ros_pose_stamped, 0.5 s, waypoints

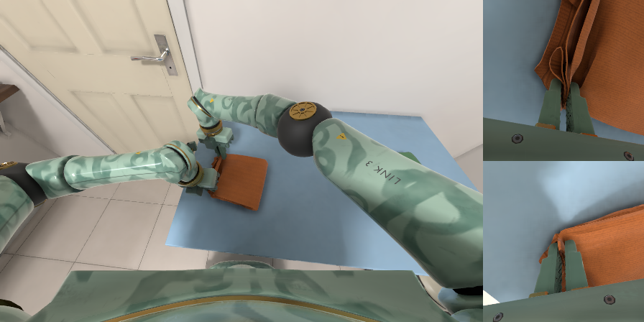R 514 72 19, -11 -15 -98, -35 -92 18, 6. L 381 102 20, 15 -21 -97, -15 -97 19, 8. Base. Head 0 56. Camera 157 0 508, 56 0 -83, 0 -100 0
right_pose: {position: {x: 0.5141, y: 0.0723, z: 0.0190}, orientation: {x: 0.979, y: -0.182, z: -0.038, w: 0.083}}
right_gripper: {position: 0.0063}
left_pose: {position: {x: 0.3806, y: 0.1020, z: 0.0195}, orientation: {x: 0.989, y: -0.067, z: 0.082, w: 0.100}}
left_gripper: {position: 0.0081}
base: {forward: 0.0000, left: 0.0000, turn_left: 0.000}
head: {pan: 0.000, tilt: 0.977}

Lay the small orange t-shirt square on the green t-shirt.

right_pose: {position: {x: 0.5133, y: 0.0622, z: 0.0354}, orientation: {x: 0.981, y: -0.181, z: -0.033, w: 0.067}}
right_gripper: {position: 0.0000}
left_pose: {position: {x: 0.3782, y: 0.0934, z: 0.0333}, orientation: {x: 0.991, y: -0.066, z: 0.087, w: 0.081}}
left_gripper: {position: 0.0058}
base: {forward: 0.0000, left: 0.0002, turn_left: 0.000}
head: {pan: 0.002, tilt: 0.978}
